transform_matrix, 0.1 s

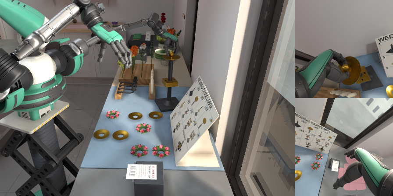R 452 -39 469, -1 0 -100, 100 0 -1, 96, tips 15 -12 123, 21 106 124, 4 106 125, -13 107 122, -28 104 102. L 524 529 344, 2 2 -100, -75 -66 -3, 22, tips 16 -28 124, 24 -65 126, 6 -64 125, -9 -40 60, -20 -39 55. Base. Camera 835 -761 743, -30 84 -46, 94 34 1
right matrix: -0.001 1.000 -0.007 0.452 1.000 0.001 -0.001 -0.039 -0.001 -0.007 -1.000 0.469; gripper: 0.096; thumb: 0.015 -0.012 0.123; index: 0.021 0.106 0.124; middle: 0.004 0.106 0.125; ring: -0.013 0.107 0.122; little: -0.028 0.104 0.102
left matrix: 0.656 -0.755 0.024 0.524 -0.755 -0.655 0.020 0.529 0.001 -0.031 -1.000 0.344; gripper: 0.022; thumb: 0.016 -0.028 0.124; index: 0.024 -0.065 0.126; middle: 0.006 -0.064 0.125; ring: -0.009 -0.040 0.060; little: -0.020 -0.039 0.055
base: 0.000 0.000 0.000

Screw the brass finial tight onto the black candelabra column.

right matrix: 0.000 1.000 -0.007 0.451 1.000 0.000 -0.001 -0.040 -0.001 -0.007 -1.000 0.469
left matrix: 0.189 -0.981 0.033 0.523 -0.982 -0.189 0.002 0.530 0.004 -0.033 -0.999 0.346; gripper: 0.008; thumb: 0.016 -0.040 0.121; index: 0.022 -0.057 0.124; middle: 0.006 -0.058 0.123; ring: -0.010 -0.041 0.057; little: -0.021 -0.039 0.053
